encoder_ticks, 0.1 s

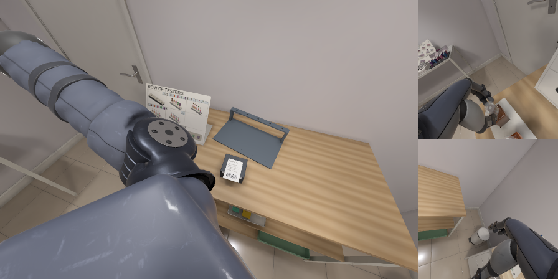R joints -51 82 99 121 95 -99 23, 351 -437 525, 0 0 -100, 100 0 0, 96, tips 15 -12 123, 21 106 124, 4 106 125, -13 107 122, -28 104 102. L joints 58 127 -133 98 -150 34 -20, -74 730 136, 12 14 -98, 66 -75 -3, 22, tips 15 -28 124, 24 -65 125, 6 -65 126, -10 -43 56, -22 -42 51. Torso joints 858. Base. Head 63 51. Camera 85 68 724, 29 56 -77, 89 -46 0
1463,2982,3176,3421,3133,918,2313,96,15,-12,123,21,106,124,4,106,125,-13,107,122,-28,104,102,2708,3488,536,3164,344,2436,1820,22,15,-28,124,24,-65,125,6,-65,126,-10,-43,56,-22,-42,51,858,0,0,2048,2761,2625

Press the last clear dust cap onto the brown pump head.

1463,2982,3176,3421,3133,918,2312,96,15,-12,123,21,106,124,4,106,125,-13,107,122,-28,104,102,2691,3497,552,3174,351,2436,1814,28,15,-24,124,24,-69,125,7,-68,126,-11,-43,55,-22,-42,51,858,0,0,2048,2760,2625
